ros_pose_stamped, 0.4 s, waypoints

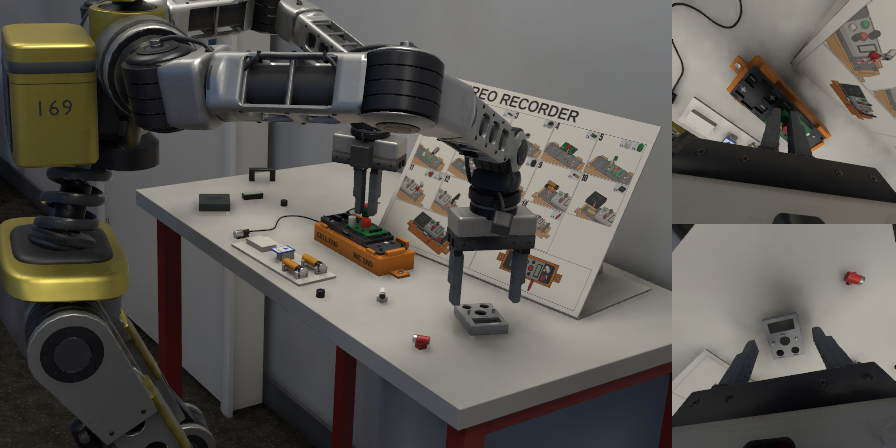R 482 -265 51, 0 0 -100, -99 13 0, 76. L 428 60 76, 0 1 -100, 74 -67 -1, 11. Base. Camera -181 -1461 615, 32 89 -33, 94 -33 4
right_pose: {position: {x: 0.4818, y: -0.2645, z: 0.0511}, orientation: {x: -0.660, y: 0.751, z: 0.001, w: 0.000}}
right_gripper: {position: 0.0761}
left_pose: {position: {x: 0.4278, y: 0.0597, z: 0.0757}, orientation: {x: -0.915, y: -0.404, z: -0.001, w: 0.004}}
left_gripper: {position: 0.0112}
base: {forward: 0.0000, left: 0.0000, turn_left: 0.000}

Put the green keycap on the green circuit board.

right_pose: {position: {x: 0.4818, y: -0.2645, z: 0.0511}, orientation: {x: -0.661, y: 0.751, z: 0.001, w: 0.000}}
left_pose: {position: {x: 0.4277, y: 0.0597, z: 0.0671}, orientation: {x: -0.915, y: -0.404, z: -0.001, w: 0.004}}
left_gripper: {position: 0.0059}
base: {forward: -0.0001, left: 0.0000, turn_left: 0.000}
